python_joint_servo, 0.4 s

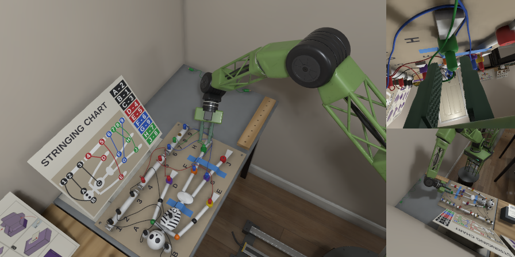R joints -7 56 83 44 80 34, 863 271 56, -51 62 -59, -77 -63 0, 24. Torso joints 548. Base. Camera 400 695 979, 47 -38 -80, -62 -78 0
arm.servo_j([-0.129, 0.975, 1.452, 0.767, 1.398, 0.599])
arm.gripper.move(0.024)
torso.move(0.548)
base.move(0.000, 0.000, 0.000)

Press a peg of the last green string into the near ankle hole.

arm.servo_j([-0.095, 0.873, 1.494, 0.657, 1.148, 0.798])
